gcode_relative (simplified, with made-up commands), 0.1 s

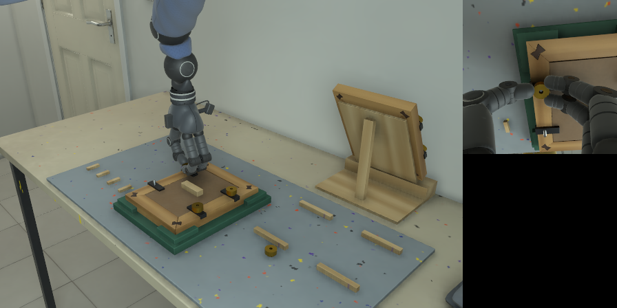R 779 -78 62, 0 0 -100, -15 -99 0, 14, tips 0 -20 158, 15 15 159, -15 18 160. Base. Camera 154 -921 614, 61 66 -44, 73 -68 -1

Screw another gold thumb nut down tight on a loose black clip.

G91 G1 X0.5 Y-0.1 Z0.1 A0.1 B-0.2 C-10.9 S0.0
